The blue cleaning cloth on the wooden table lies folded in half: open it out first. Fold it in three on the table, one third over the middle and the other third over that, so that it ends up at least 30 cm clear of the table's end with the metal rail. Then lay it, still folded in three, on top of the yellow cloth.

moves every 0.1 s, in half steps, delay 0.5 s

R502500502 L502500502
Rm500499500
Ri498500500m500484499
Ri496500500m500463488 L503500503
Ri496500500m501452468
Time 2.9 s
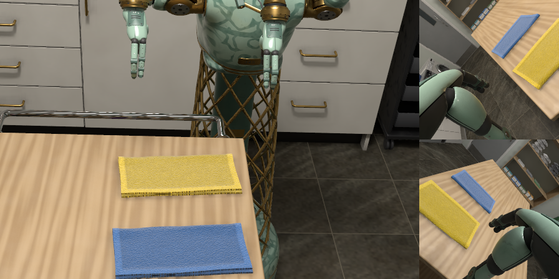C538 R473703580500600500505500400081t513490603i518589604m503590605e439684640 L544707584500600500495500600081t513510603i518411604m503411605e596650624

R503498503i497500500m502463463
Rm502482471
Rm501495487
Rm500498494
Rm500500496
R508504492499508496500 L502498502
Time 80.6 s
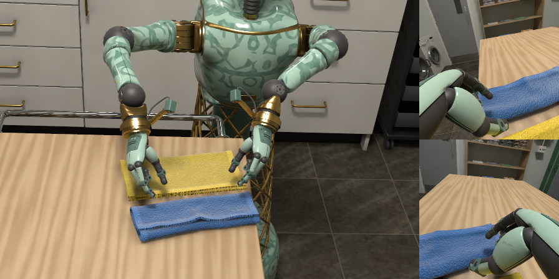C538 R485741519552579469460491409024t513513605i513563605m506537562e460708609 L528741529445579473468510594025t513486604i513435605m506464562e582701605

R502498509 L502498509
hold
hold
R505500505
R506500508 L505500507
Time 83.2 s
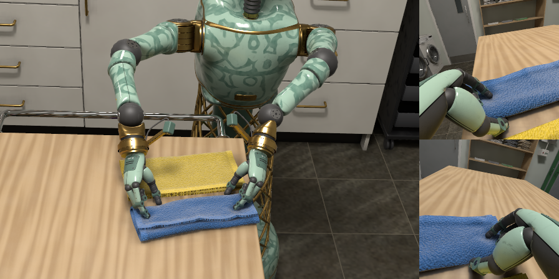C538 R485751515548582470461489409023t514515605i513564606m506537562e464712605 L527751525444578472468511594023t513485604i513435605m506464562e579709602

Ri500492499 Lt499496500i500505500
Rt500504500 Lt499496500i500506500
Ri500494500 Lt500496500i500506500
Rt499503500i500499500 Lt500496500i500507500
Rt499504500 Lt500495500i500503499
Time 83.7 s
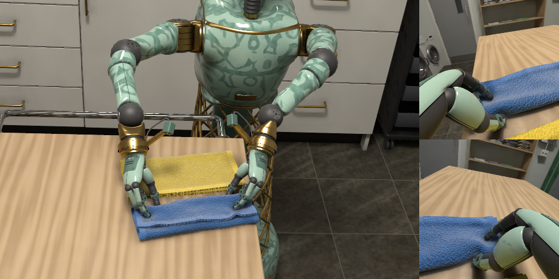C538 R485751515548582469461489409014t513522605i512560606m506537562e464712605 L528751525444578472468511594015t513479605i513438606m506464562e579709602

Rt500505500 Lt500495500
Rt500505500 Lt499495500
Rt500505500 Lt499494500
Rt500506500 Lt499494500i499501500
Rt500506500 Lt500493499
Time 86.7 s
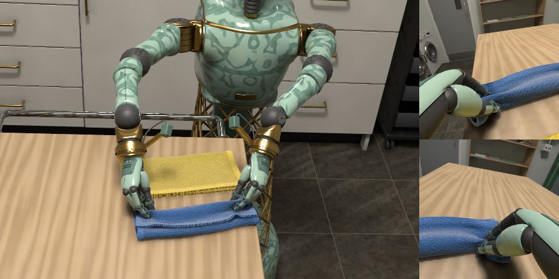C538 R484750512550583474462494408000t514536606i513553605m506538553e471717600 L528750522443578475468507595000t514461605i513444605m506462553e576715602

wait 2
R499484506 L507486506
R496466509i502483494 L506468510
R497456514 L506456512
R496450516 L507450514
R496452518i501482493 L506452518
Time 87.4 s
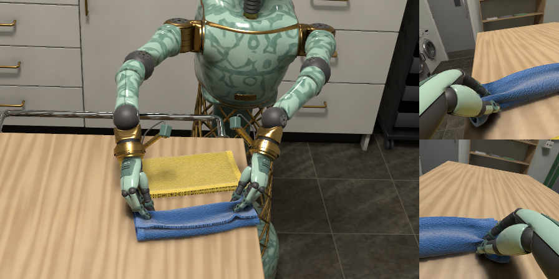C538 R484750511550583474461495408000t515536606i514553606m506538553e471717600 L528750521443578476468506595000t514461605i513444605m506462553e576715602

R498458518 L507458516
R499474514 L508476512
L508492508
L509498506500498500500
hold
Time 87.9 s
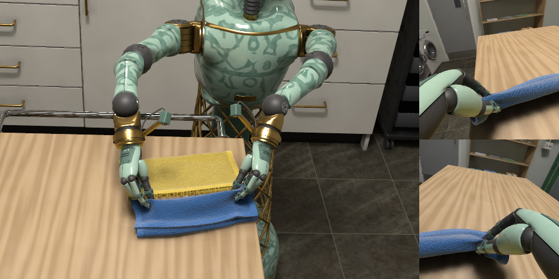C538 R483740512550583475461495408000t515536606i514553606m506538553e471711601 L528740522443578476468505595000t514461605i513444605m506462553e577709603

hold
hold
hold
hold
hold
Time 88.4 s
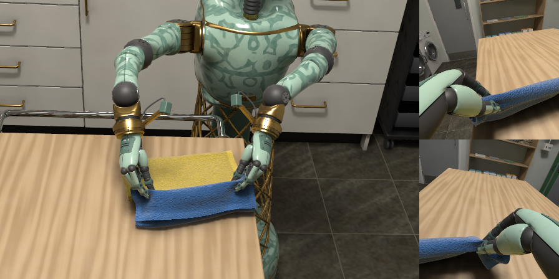C538 R483737513550583475461495408000t514536606i513552606m506538553e471709602 L527737523443579476468505595000t514461605i513444605m506462553e576708603

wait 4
R497496512 L508496510
R492482525 L503482523
R488468542e457484527 L499468541
R485464558498502502500 L495464558498500500500
R483470566498504502500 L493470568498502500500e521446523
R482484570498506502500 L492484572498504500500
R482498570500508502500 L492498570498506500500
R484514562498506502500 L494512562498506498500
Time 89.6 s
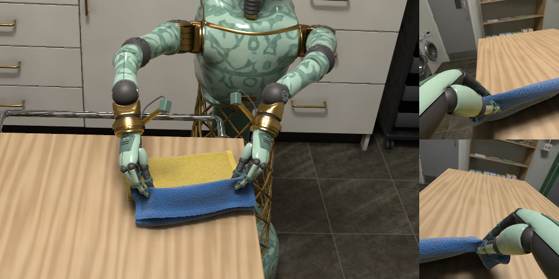C538 R483735515550583475461495408000t514536606i513552606m506538553e465707606 L527735525443578476468505595000t514461605i513444605m506462553e579703604

R488526551495504503500 L497524551497504497500
R491532539495502503500 L499532539
R491534531495502503500 L501536531496500499500
R492534525495502503500 L502536527492498498500
R495532523495500503500 L502532525493498496500
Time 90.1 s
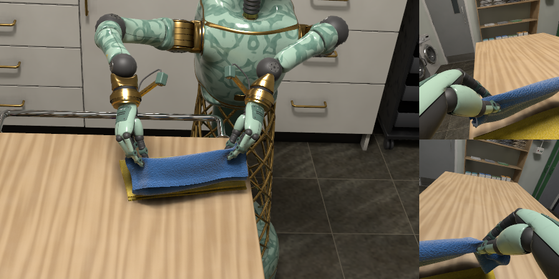C538 R478730532548583471457493410000t514536606i513552606m506538553e450703621 L523730542442578477472508596000t514461605i513444605m506462553e584689612

R495528523495500503500 L503528523495500497500
R495524521495502503500 L501526521496500499500
R494524517495502503500 L502524517496498499500
R495522513497500503500 L505520513496498499500
R496512509 L506512510
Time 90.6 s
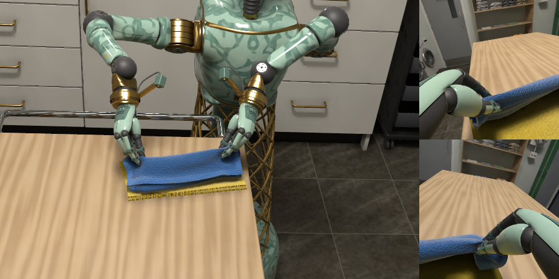C538 R477739541546582466457487411000t514536606i513552606m506538553e444708629 L521739551443578473473513595000t515461605i513444605m506462553e583687613

hold
hold
R498500502
hold
hold
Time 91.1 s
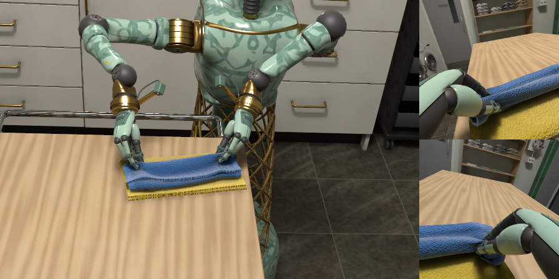C538 R476746545544582463457483411000t514536606i513552606m506538553e441712632 L520746555444577470473517595000t515461605i513444605m506462553e582690611

Ri503483494 Lt500484493
Rt500510496i502491497m500500502 Lt499494497i502510497m500500502
Rt498489500i500506500m500499503 Lt498515501i500497500m500500505
Rt499479499i500516500m499499508 Lt498526500i500488500m500501509
Rt498474498i499519500 Lt498529499i500485500m500501507
Rt499477497i499518499m500500506 Lt499524498i500488500
Rt500488498i500508499m500500503 Lt500511499i500495500m499500502
Rt500497500i500501500 Lt500503500
Lt500499500i500501500
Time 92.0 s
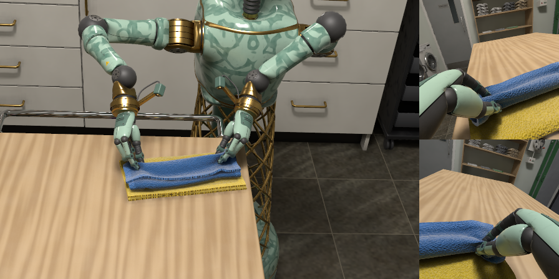C538 R476746545544582463457483411002t514531606i513554605m506537555e441712632 L520746555444577470473517595003t514468605i513443605m506463556e582690612

hold
Ri500498500
Ri500499500
hold
hold
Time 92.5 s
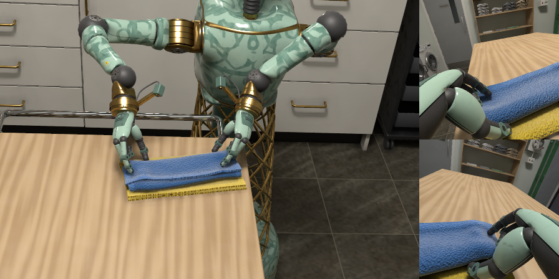C538 R475746545544582463457483411034t513508604i513572605m505537562e441712632 L521746555444577470473517595034t513493604i513429606m505463562e583690612

hold
L502500502
R500498502 L500500500
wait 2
R503500503
hold
R503490503 L503488503
R502470502 L503470503
R501458504 L503460505
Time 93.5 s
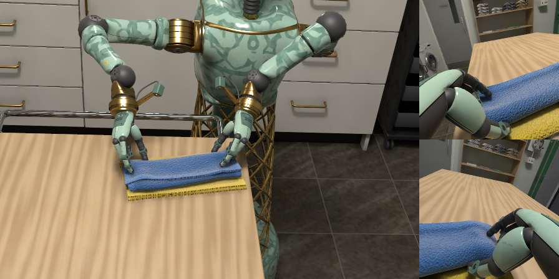C538 R475746545544582463457483411032t513509605i513570605m505537562e441712632 L520746555444578470473517595032t513492604i513430605m505463562e582690612

R498454508 L505456507
R491454514 L513454515
R478454524 L525454526
R466450533 L534452539
R457446544 L542448549
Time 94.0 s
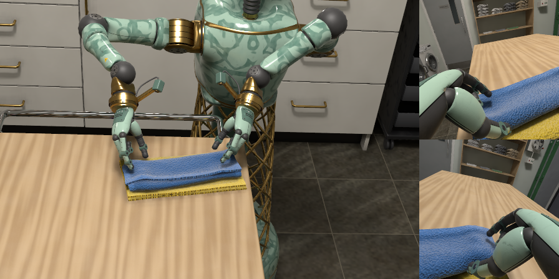C538 R475740545544582463457483411032t513509605i513570605m505537562e441711632 L521740555444578470473517595032t513492604i513430605m505463562e583686614

R452446549 L545446553
R453448547 L545448553
R460456540 L541456544e550492534
R471466530 L532468532e546506513
R481478518 L522482521e528508502
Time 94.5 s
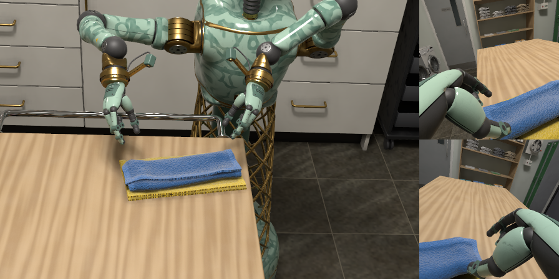C538 R467727552544582463457483411032t513509605i513570605m505537562e439713639 L528727563444577470473517595032t513492604i513430605m505463562e591677624

L510492509
hold
R500500502
hold
hold
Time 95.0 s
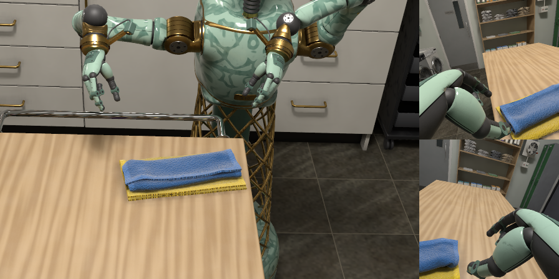C538 R457716561544582463457483411032t513509605i513570605m505537562e437716643 L537716573444577470473517595032t513492604i513430605m505463562e604675633

hold
hold
hold
hold
hold
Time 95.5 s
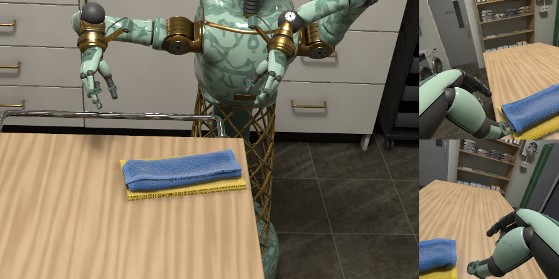C538 R456716561544582463457483411032t513509605i513570605m505537562e437716643 L537716573444577470473517595032t513492604i513430605m505463562e604675633

hold
hold
hold
hold
hold
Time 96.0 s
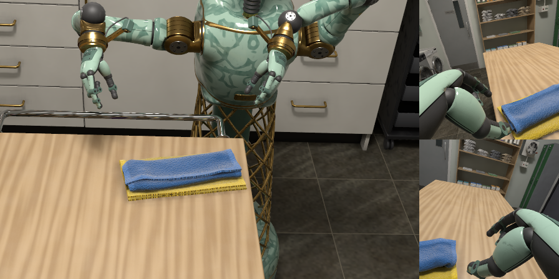C538 R457716561544582463457483411032t513509605i513570605m505537562e437716643 L537716573444577470473517595032t513492604i513430605m505463562e604675633

hold
hold
hold
hold
hold
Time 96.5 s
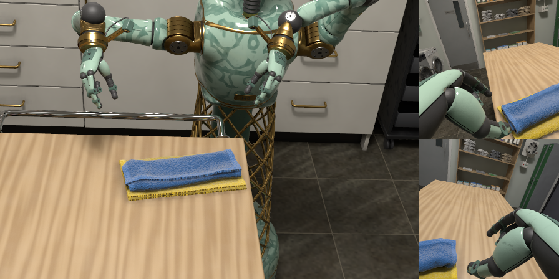C538 R457716561544582463457483411032t513509605i513570605m505537562e437716643 L537716573444577470473517595032t513492604i513430605m505463562e604675633

done
